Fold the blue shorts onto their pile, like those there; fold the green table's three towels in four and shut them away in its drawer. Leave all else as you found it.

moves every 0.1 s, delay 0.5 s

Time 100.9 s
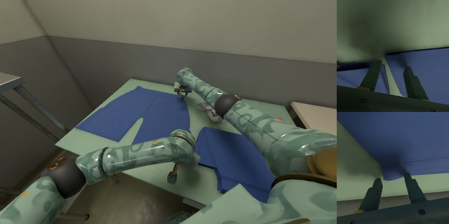C546 R527624417506589545401500513042e555571326 L521624303522594526425500566043e438579272 E475545

L500503500
R500501499 L500502500
hold
hold
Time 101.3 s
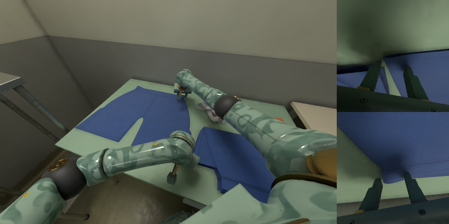C546 R527626416506589545401500513042e555572326 L521626303523594525425500566043e438580272 E475545

hold
R500500500500500500494 L500501500500500500493
hold
hold
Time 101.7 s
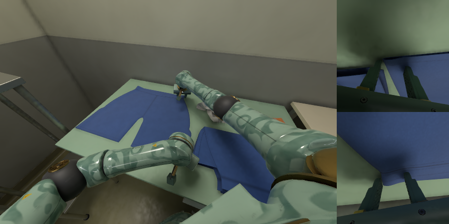C546 R526627416506589545401500513042e554572326 L520627303523594526425500566043e437581271 E475545

hold
R500500499500500500494 L500501499500500500494
hold
R501500500
hold
